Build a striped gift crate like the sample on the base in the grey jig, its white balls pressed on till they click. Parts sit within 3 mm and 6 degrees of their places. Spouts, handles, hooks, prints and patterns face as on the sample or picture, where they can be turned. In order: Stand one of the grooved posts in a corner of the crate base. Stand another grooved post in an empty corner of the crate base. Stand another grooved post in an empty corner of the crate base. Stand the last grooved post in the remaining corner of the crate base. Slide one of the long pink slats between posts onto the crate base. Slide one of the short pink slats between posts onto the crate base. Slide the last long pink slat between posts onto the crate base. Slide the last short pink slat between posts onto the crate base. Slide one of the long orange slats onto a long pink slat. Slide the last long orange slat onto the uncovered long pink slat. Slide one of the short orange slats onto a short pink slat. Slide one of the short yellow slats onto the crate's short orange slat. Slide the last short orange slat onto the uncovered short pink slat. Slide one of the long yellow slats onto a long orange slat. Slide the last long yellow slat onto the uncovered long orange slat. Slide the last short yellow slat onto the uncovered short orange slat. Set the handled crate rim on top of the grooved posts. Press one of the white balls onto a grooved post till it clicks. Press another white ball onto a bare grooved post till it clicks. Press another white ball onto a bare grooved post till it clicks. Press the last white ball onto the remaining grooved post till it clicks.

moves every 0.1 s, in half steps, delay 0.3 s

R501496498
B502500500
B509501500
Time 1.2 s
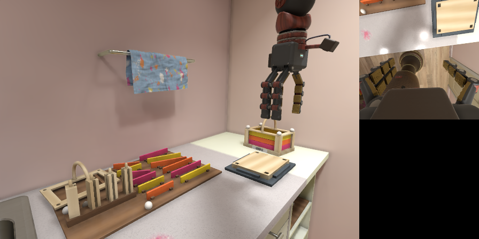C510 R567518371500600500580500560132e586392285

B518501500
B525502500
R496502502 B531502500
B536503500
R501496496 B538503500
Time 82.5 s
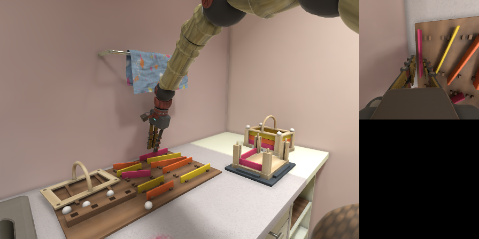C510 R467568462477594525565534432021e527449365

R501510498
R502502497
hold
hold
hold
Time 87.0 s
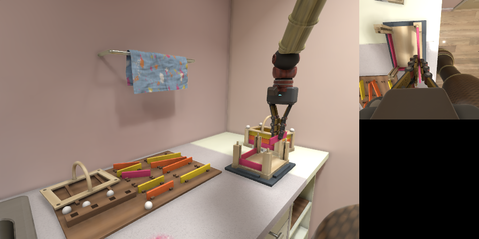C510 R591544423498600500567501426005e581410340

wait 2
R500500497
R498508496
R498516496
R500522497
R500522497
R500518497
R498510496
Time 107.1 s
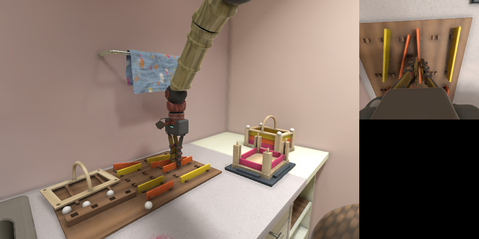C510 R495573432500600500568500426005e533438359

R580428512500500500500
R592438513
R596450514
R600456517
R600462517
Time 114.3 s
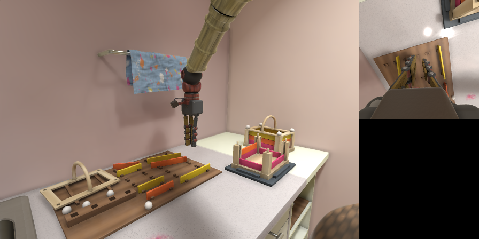C510 R511556442500600500549500413018e543431359

R439524495
R461514496500504503500
R480504497
R492502497
R497500498
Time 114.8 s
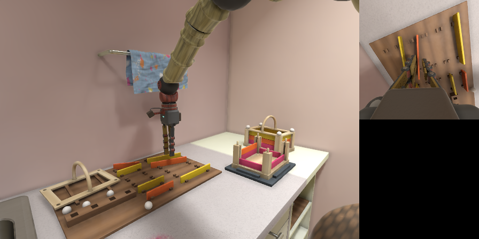C510 R487566441501600500541500409018e530441361

hold
hold
hold
hold
R502502497
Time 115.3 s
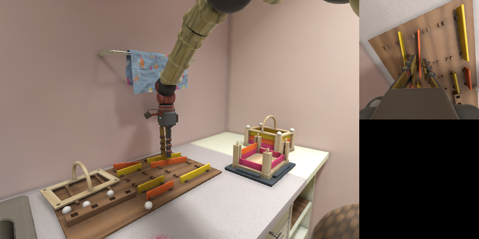C510 R484567440500600500540500408018e528442361

R501512496
R499526494
R500532497500502500482
R501528498
R501518498500500500500
R502506497
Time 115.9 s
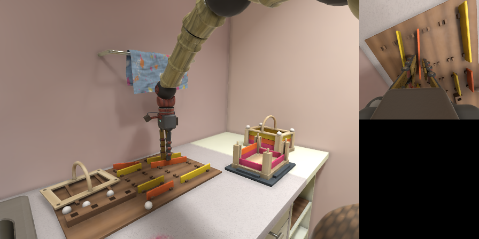C510 R484570440500600500540500408018e528444362

R502500497
hold
hold
hold
hold
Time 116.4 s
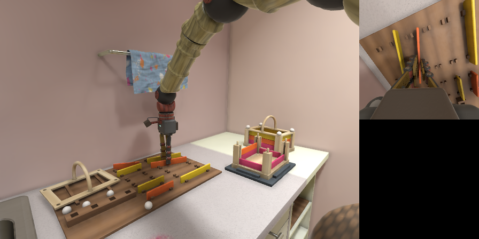C510 R484575440500600500540500408006e527447363

hold
R501488498
R501474498
R508450496
R522426494500498500500
R543412492500496500500
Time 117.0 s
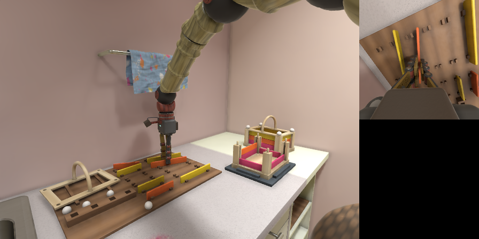C510 R484575440500600500540500408005e527447363

R567414487500494500500
R585426483498494499500
R598438483498492499500
R603450482498490499500
R608460483498490499500
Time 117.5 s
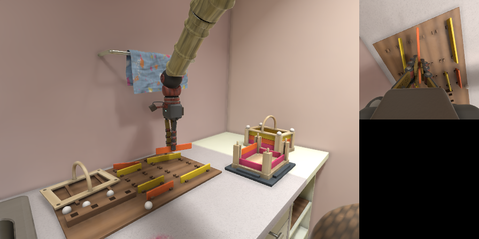C510 R492557439499600501542501409005e534433357

R610468479498490499500
R613474479498490499500
R613478479500490497500
R613482479500490497500
R613486479500490497500
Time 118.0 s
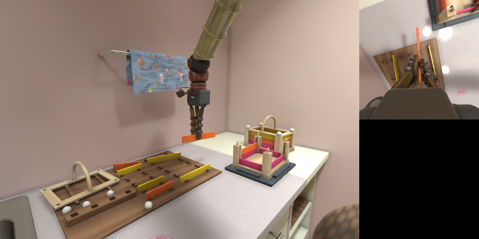C510 R519545434499600500549501413005e549420350

R613490479498490499500
R614494480498490499500
R614498480498490499500
R613500479501490498500
R612504476501490498500
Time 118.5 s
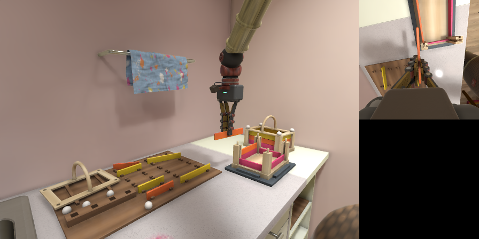C510 R548541429499600500557501418005e563413344

R607504477500490497500
R597506480500492497500
R577506487500494497500
R552504491
R528500493501498498500
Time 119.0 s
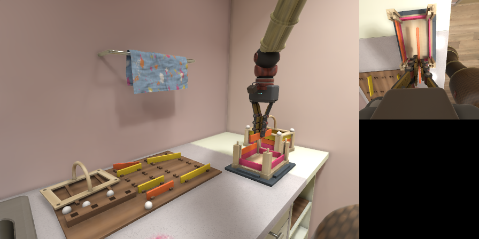C510 R575542425498600500564501423005e576410340

R513498492501498498500
R506496495
R502496497
hold
hold
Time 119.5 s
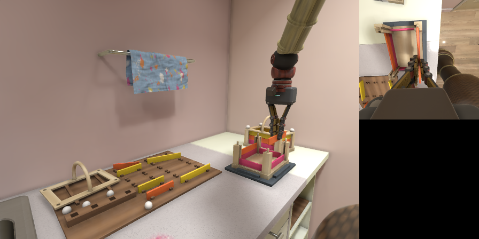C510 R591544422499600500567501426005e581411340

hold
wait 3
R500500497
R500504497499500502500
R500512497
R501516498
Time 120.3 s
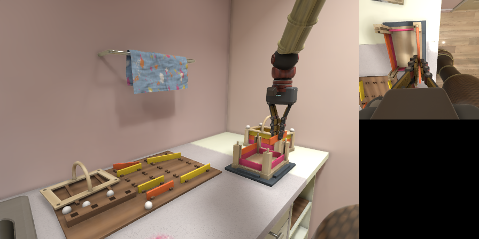C510 R591544422500600500567500426005e581411340

R501518498
R500516497
R500514497
R498512496500498500500
R500508497
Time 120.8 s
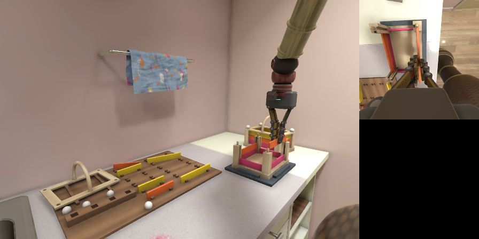C510 R591549423499600499567500426005e581413342

hold
hold
hold
R498498496
R498510496
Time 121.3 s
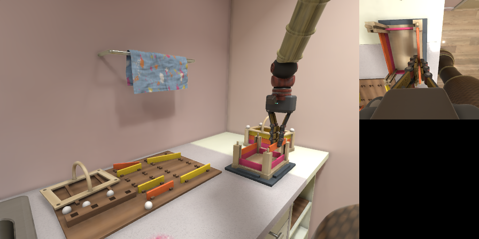C510 R591551423499600499568500426005e582414344

R500528497
R500544497
R500548497500500500512
R498538496
R499520494
R501506496
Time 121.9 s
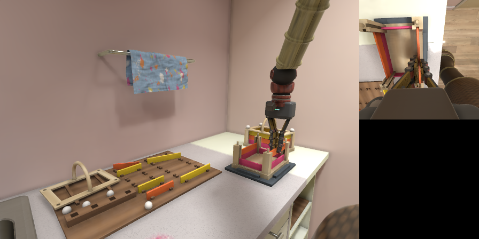C510 R591559423499600499568500426005e582417347

hold
R500496497
hold
hold
hold
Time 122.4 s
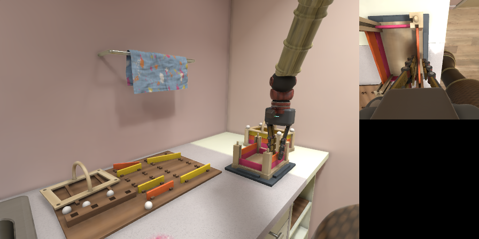C510 R591563423499600499568500426018e582420350

R500494497
R500482497
R498466496
R492444494
R480428490
R456426482
R429436475
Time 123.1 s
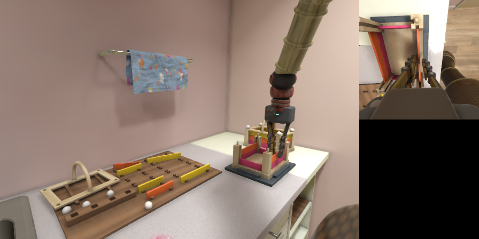C510 R591560423499600499568500426018e582418348

R408456469500500500500
R399472465
R394486461500500500500
R393496463
R393504463
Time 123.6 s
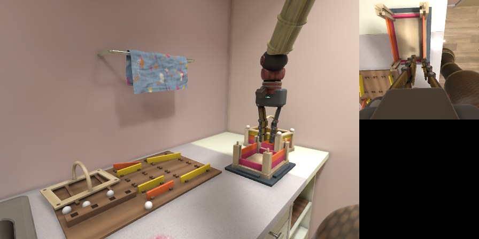C510 R577545418499600500568500426018e575409337

R394512461
R393516463
R394520461
R396524463
R396526463502500501500
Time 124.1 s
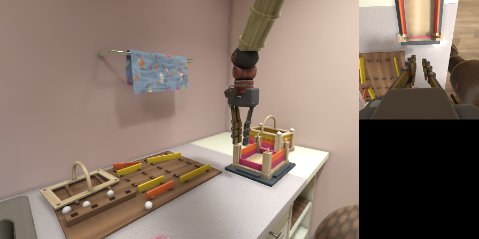C510 R552544410500600500568500426018e563406331

R396528465
R396530465
R399534465
R400536463
R399536465
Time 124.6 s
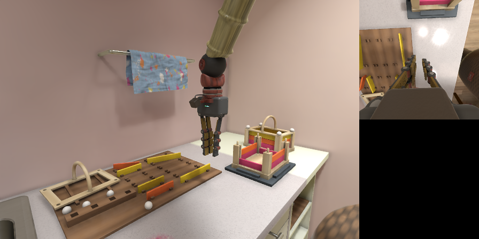C510 R522551400501600500568500426018e551409331

R401538466
R411536469
R425530474
R447520481
R468512489
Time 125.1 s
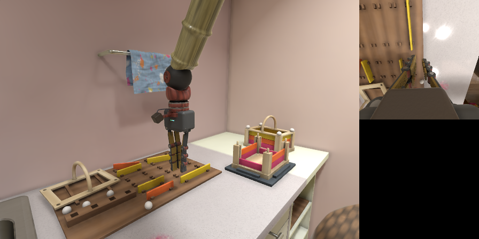C510 R495561391501600500568500426018e536415332

R486506495
R494502498
hold
hold
hold
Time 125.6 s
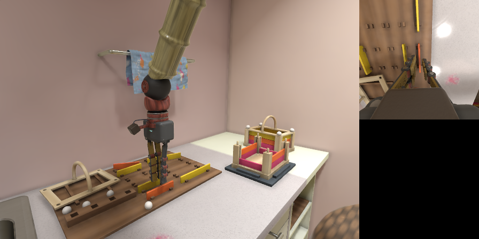C510 R482567386501600500568500426018e528420332

R504502498
R504508498
R502518497
R502528497500498500500
R504532498500498500482
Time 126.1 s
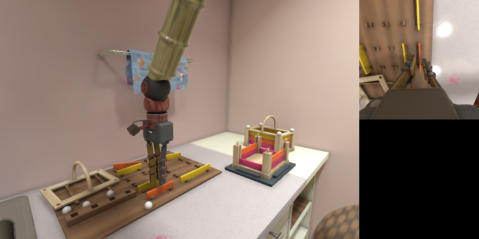C510 R481568386500600500568500426018e527420332

R503524500
R503512500
R503502500
R504498498
hold
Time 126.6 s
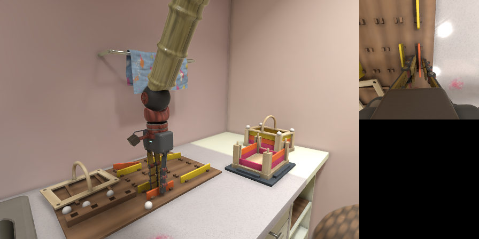C510 R481575386500600500568500427018e525424335

hold
hold
hold
hold
R503488500
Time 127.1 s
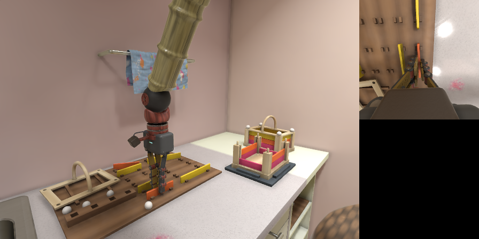C510 R481575386500600500568500427005e525424335

R503474500
R510452503500496500500
R526432509500488500500
R545422516499478502500
R564424525497470500500
R576436529498464499500
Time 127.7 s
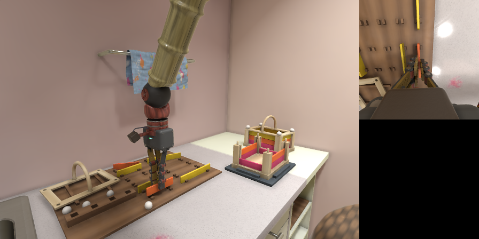C510 R481572386500600500568500427005e527422333

R579448531500460497500
R579458531501458498500
R577462530501460498500
R579466528500460497500
R577470530500460497500
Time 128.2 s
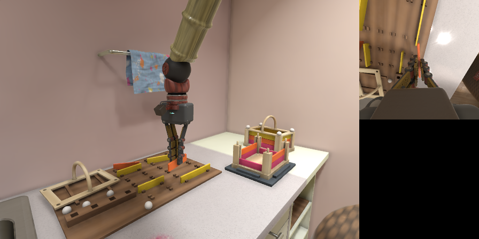C510 R496554391499600500584501446005e540411329

R577474530500460500500
R577478530500460500500
R579482528501460498500
R579484528500460497500
R579486528500460497500
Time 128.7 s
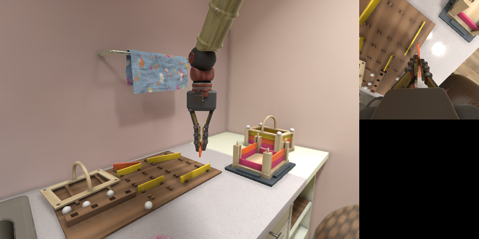C510 R517545400499600500599501484005e551407329

R576488529501460498500
R576492529501460498500
R576494529501460498500
R576498529500460500500
R574502528500460500500
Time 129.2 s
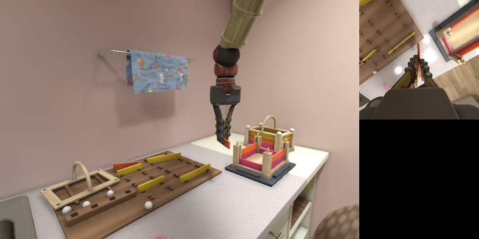C510 R538542409499600499598501520005e559406331

R573504526501460498500
R568504523501464498500
R552504516501472498500
R534504511501480498500
R519502504501488498500
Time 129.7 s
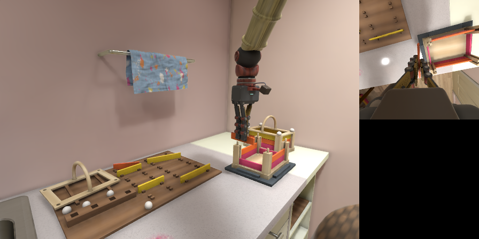C510 R558543417499600499584501554005e567408336

R510500500
R504498498501498498500
hold
R500496497
hold
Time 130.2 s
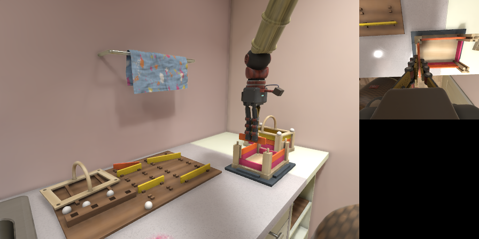C510 R566544420499600499574501567005e570410338

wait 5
R500500497
R498504496
R499508494
R498510493
R499514494
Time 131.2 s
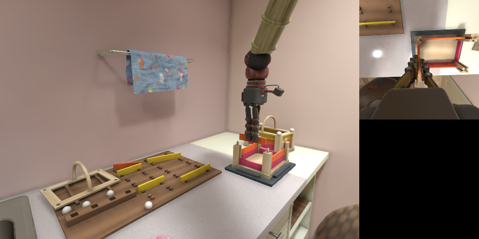C510 R567545420500600500574500567005e570410339

R499518494
R500518497
R500516497500500500500
R500510497
hold
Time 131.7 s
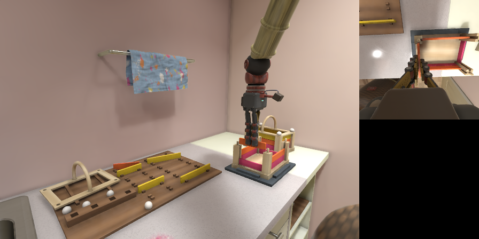C510 R566549420500600499574500567005e570411340

hold
hold
R500504497
R500520497
R500536497
R500548497
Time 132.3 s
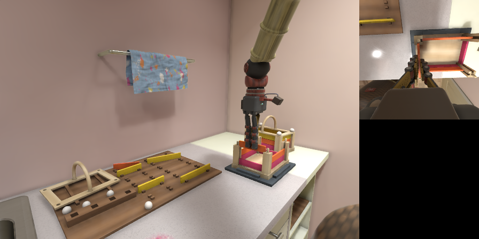C510 R566552420500600499574500567005e570413342

R500544497500500500512
R498530496
R498512496
hold
R501498496
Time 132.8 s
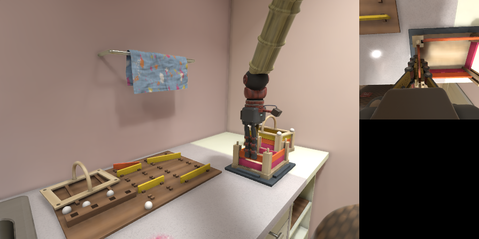C510 R566562420500600498574501567005e570418347

hold
hold
hold
hold
hold
R500488497
